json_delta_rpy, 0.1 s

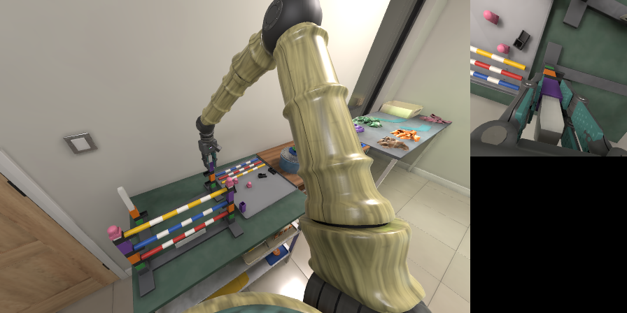R 776 -270 224, 0 0 -100, -10 99 0, 26. Base. Camera 126 -45 745, 71 -42 -57, -51 -86 0

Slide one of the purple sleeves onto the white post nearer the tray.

{"arm": {"position": {"x": 0.1, "y": -0.3, "z": 0.4}, "grip": 0.34}}
